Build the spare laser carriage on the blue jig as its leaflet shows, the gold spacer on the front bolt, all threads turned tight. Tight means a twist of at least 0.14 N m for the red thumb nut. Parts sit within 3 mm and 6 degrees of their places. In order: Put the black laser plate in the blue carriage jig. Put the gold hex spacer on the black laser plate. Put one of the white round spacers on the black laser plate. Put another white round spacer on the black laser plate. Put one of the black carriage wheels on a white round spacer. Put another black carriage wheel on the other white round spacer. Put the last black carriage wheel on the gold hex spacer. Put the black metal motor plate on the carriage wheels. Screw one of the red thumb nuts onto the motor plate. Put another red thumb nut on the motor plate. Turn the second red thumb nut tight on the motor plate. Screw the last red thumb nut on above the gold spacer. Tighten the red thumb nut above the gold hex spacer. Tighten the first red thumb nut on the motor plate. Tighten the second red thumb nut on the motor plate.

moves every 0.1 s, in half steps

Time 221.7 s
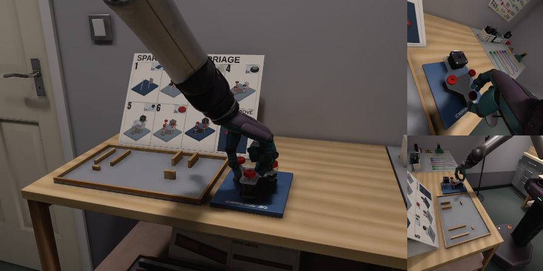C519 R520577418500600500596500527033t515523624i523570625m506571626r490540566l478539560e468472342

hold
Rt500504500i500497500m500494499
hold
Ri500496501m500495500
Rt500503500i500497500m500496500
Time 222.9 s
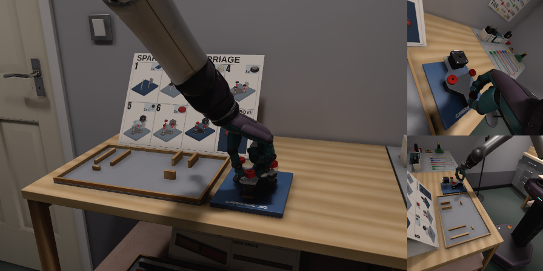C519 R520577418500600500596500527018t515530624i523562625m506564625r490540565l479539558e468473342

Rt501518494i499490497m499491496r500500497l501500497
R498498499500502500500i499491497r500500497
R499498497500512500500r500500497l500500498
R499498497500522500500r500500497l500500498
R499498497500530500500
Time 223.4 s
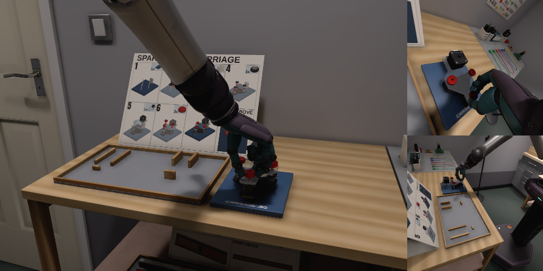C519 R520577418500600500598500522016t515531624i524561625m505563625r490540560l479539555e468473343

R498498499500534500500t502518494r500501497l500501498
R499498497500536500500
R499498497500538500500e502510526
R499498497500538500500t505521493i498490497m500490496r500501499l500501498
R499498497500538500500t505524491i498489496m500488495
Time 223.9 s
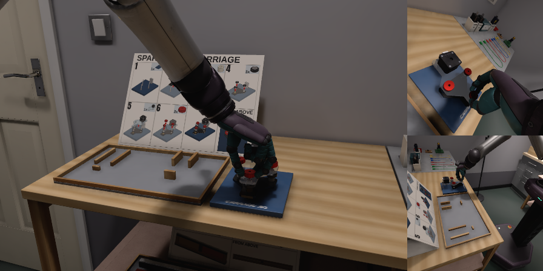C519 R520577418500600500600500501016t513531624i524561625m506564625r490541557l478540552e468474348

R499498497500536500500t506526489i498487495m500487494r500501499l500501499
R499498497500536500500t507526489r499501499
R499498497498536499500r499501499
R499498497498538499500t508526490r500501499
R499498497500538500500
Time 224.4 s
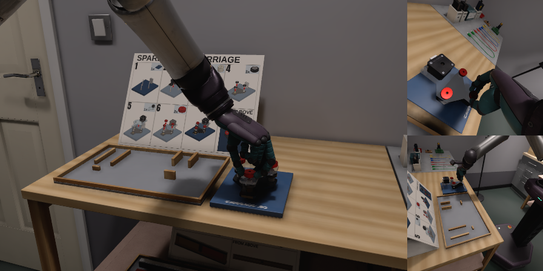C519 R520577418500600500596500474015t511532623i525560624m507564625r490542556l478542551e468476354

R501498496500538500500t510526490
R499498494500538500500
R499498494500536500500
R498498496500526500500t511527489i496489496
hold
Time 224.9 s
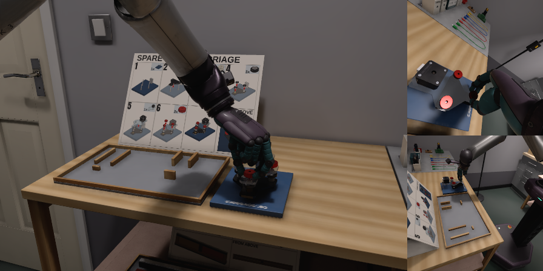C519 R520577418500600500588500452015t511531623i525560624m507564625r490543556l478542551e468479358

Rt513527489m499486494
R498498496
hold
hold
R498498499500500500500
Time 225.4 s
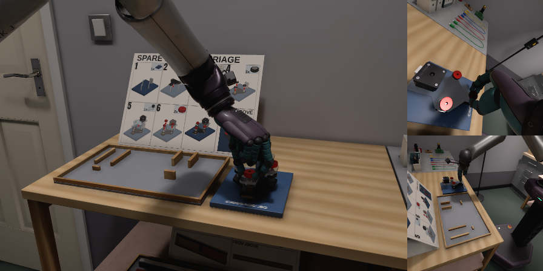C519 R520577418500600500586500450016t513531624i524561625m507564625r490543556l478542551e468479359

hold
hold
Rt513527489i497487495m499487495
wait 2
Rt499521491i498487495m499486494
Rt491511495i499489496m499487494
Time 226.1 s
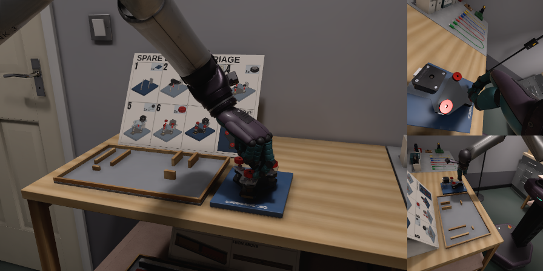C519 R521578418500600500586500449000t529550617i522557624m506560624r490543556l478542551e468479359

Rt490506498
Rt491507497i499490497m500488495
Rt492505498i499492498m500490496
Rt491494502i499500500m500497498r500499503l501499502
Rt489479505i500511502m500507500r500498508l501498505
Rt490471506i501516502m500511501r500499506
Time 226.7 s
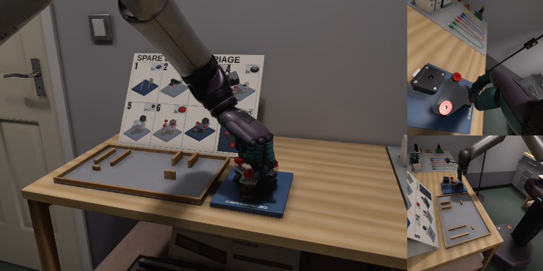C519 R522577418501600500586500449000t528549616i522562625m506562624r490541561l479540555e468479359

Rt489467507i501514502m500511502r500499503l500499503
Rt484467507i501506501m500506501r500500502l500500502
Rt485475504i500501500l500500502
Rt495497501r500500502
Rt501507500i500499499r500500502l500500502
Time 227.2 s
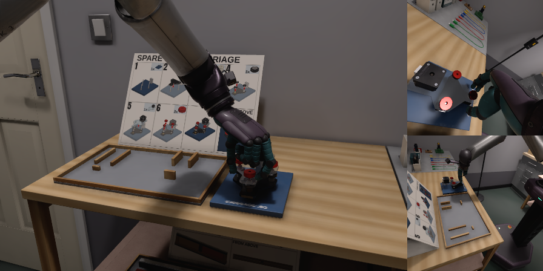C519 R520577418500600500586500449041t512515624i523571626m506570625r490541564l478540558e468479359

Rt503510499
Rt502506500
Rt501504500
hold
hold
hold
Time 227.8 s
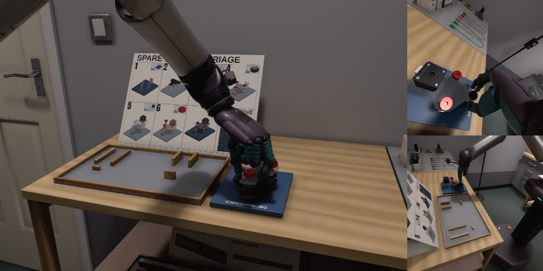C519 R520577418500600500586500450031t515524624i524570626m506570625r490541566l478540559e468479359

R503478499500498500500t500499500
R506458502500494500500
R516446511500474500500
R525450520500454500500
R533462525500438500500
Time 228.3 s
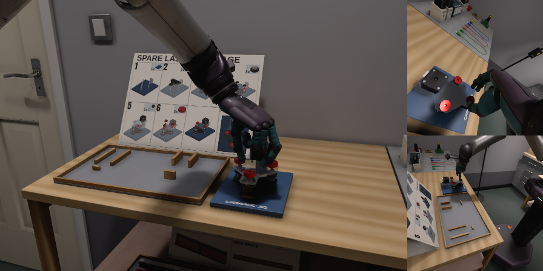C519 R523570420500600500593500463032t514523624i524570626m506570625r490541566l478540559e467476356

R537476528500430500500
R536488529500428500500
R536496529501428498500
R534506528501434498500
R530514523501442498500
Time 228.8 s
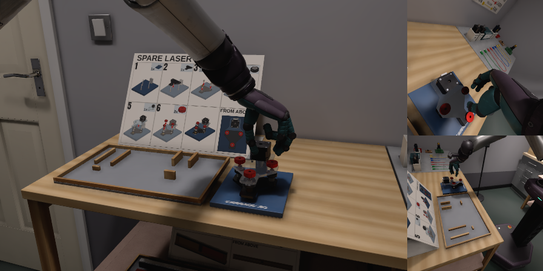C519 R530568426500600499600501506032t514523624i524570626m506570625r490541566l478540559e470477349

R524520519501456498500
R520522514501470498500
R510518510503482499500
hold
hold
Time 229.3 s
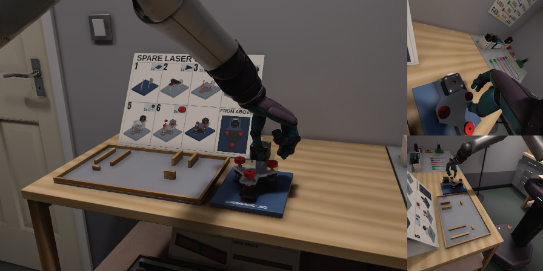C519 R533572429500600500596500528032t514523624i524570626m506570625r490541566l478540559e473481347

R498498499500500500500
hold
hold
R497510501
R498520503
R498528503
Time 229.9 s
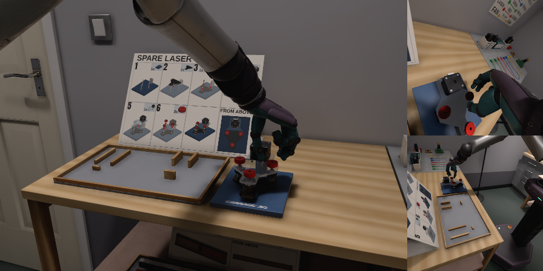C519 R533574429500600500596500527032t514523624i524570626m506570625r490541566l478540559e473482347

R499526502
hold
hold
hold
Rt501505500i500494500m500495500
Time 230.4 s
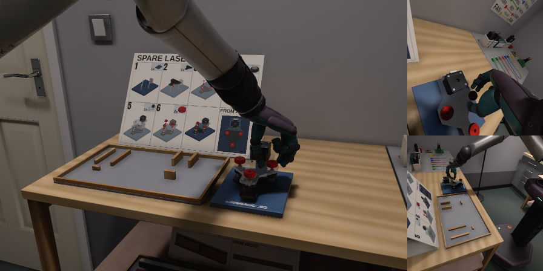C519 R534577429500600500596500527032t514523624i524570626m506570625r490541566l478540559e474484348

hold
Rt500504500i500494500m500495500
Rt500504500i500494500m500495500
Ri500494500m500495500
Rt500504500i500498499m500500499
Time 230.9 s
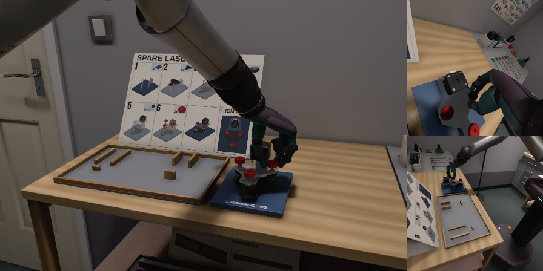C519 R534577429500600500596500527019t515528624i524562626m506564626r490541566l478540559e474484348

Rt501509498i499494498m500495498r500500499
Rt502520493i498489496m500490496r500500497l501500498
Rt503528489i497484494m500485494
Rr500500497l501500497
R498498499500502500500t503528489i497484494m499485494r500500497
R498498499500510500500l500500498
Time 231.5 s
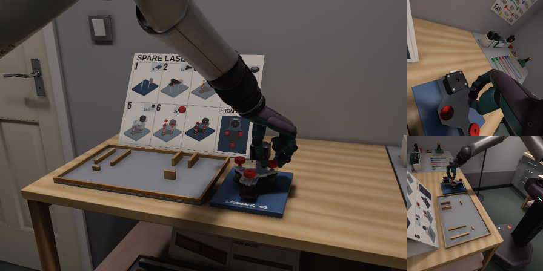C519 R534577429500600500596500527016t515531624i523561625m507562625r490541561l479540556e474484348

R498498499500522500500m499486494r500500497l500500498
R498498499500530500500
R498498499500534500500r500501497l500501498
R498498499500536500500
R498498499500536500500
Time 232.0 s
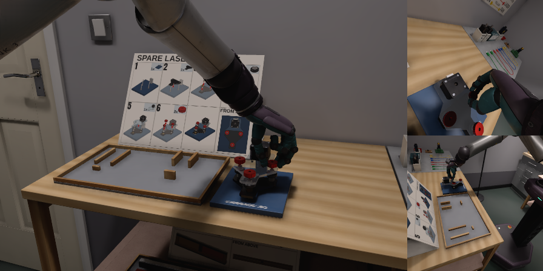C519 R534577430500600500600501509016t515531624i523561625m506562625r491541558l479541553e473484353

R498498499500538500500r499501498l500501498
R498498499498538499500
R498498499498536499500
R498498499498536499500
R497498498500536500500
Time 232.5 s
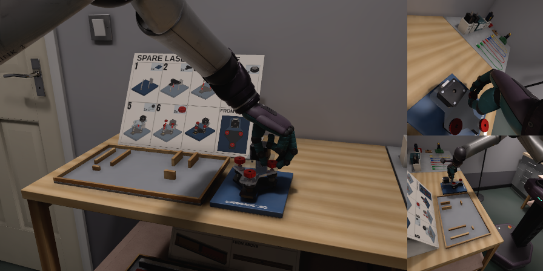C519 R534577430500600499599500484016t515531624i523561625m506562625r490542556l478542551e472486359

R499498497500536500500
R499498497500536500500
R499498497500536500500
R499498497500536500500
R498498496500536500500
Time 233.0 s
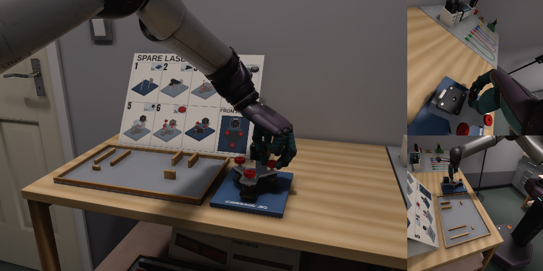C519 R534577429500600500592500460016t515530624i523561625m506562625r490542556l478542551e471489365

R497498498500526500500
hold
hold
hold
hold
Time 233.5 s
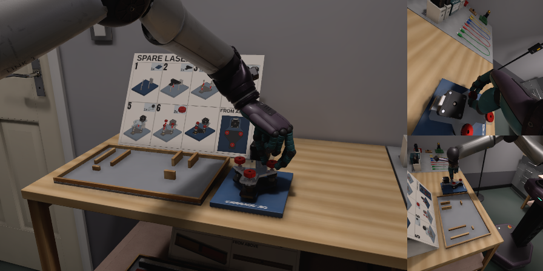C519 R534577429500600500587500450016t515531624i523561625m506562625r490542556l478542551e470491368

Rt501515495i499492497m500493497
Rt499500500i500499500m500499500
Rt500498500i500502500m500502500
Rt500496500i499504500m500504500
Rt500494500i500508500m500507500r500499502l500499501
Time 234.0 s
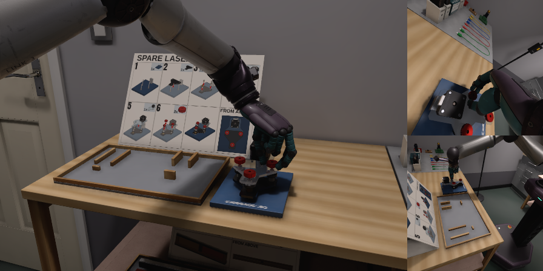C519 R534577429499600500586500450022t515527624i523564626m506565625r490542556l478542551e470491368

Ri500508500m500506500r500498506l501497503
Rt500498500i500504500m500503500r500499505l501498505
Ri500501500
Rr500500502l500500502
Rr500500502l500500502
Rr500500502
Rr500500502l500500502
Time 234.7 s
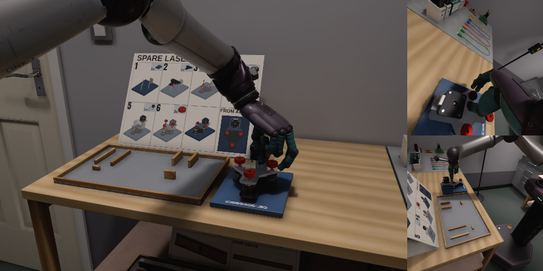C519 R534577429499600500587500450032t515523624i523570626m506570626r490540564l478539558e470491368

Rr500500502
Rr500500502l501500502
hold
R498498499501492498500
R498498499501478498500
R499498497500466500500
R499498497500456500500
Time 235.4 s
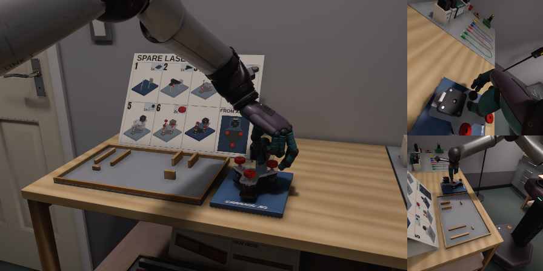C519 R534577429500600500591500458032t515523624i523570626m506570626r490541566l479539560e471489366

R498498499500450500500
R497498498500448500500
R497498498500448500500
R498498499500448500500
R497498501500448500500
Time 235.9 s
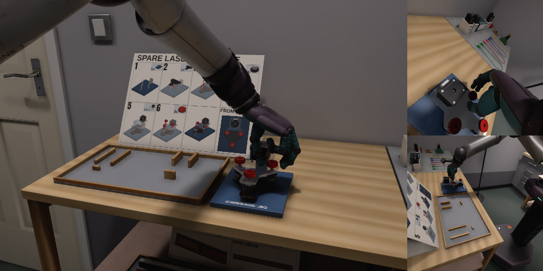C519 R534577429500600499599500488032t515523624i523570626m506570626r490541566l479539560e472485358

R497498501501448498500
R497498498501450498500
R497498498502456501500
R498498499502466501500
hold
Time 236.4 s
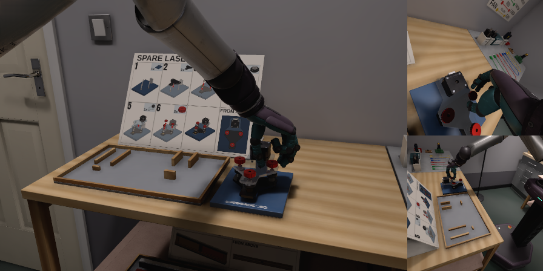C519 R534577429500600499598500521032t515523624i523570626m506570626r490541566l479539560e474484349

hold
hold
Rt500505500i500494500m500495500
hold
Rt500505500i500494500m500494500
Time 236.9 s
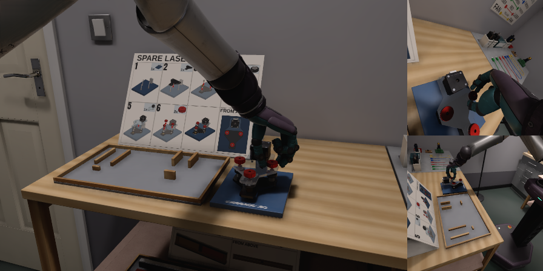C519 R534577429500600500596500527026t515526624i523567626m506567626r490541566l479539560e474484348

Rt500504500i500494500m500494500
Rt500499500i500494500m500494500
Rt500501499i500498499m500498499
Rt501513497i499494498m499495497r500500499l500500499
Rt502524492i498490496m499490495r500500497l500500497
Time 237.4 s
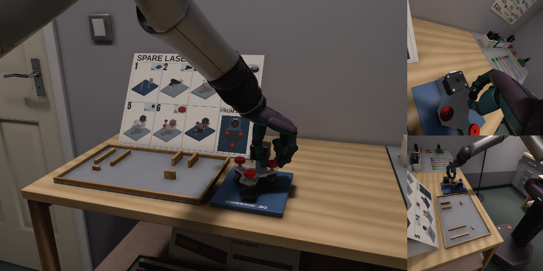C519 R534577430500600500596500527018t515529624i524561626m506562625r490541565l479539559e474484348

Rt503531488i498486494m499486493
Rt503529489r500500497l501501497
Rt501521493i498490497m500488495r500500497
Rt501520494i498492498m500489496l501501498
R498496496500506500500t501520493r500500497l500500498
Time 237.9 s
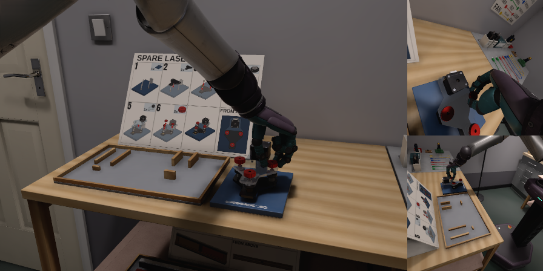C519 R534577430500600500596500527016t516530624i524560625m506562625r490541561l479540555e474484348

R499498497500516500500i498491497l500500498
R499498497500526500500
R499498497498532499500t501523492i498489496m500487494r500501498l500501498
R499498497498536499500t501520493i498490496m500489495r500501498
R499498497498536499500
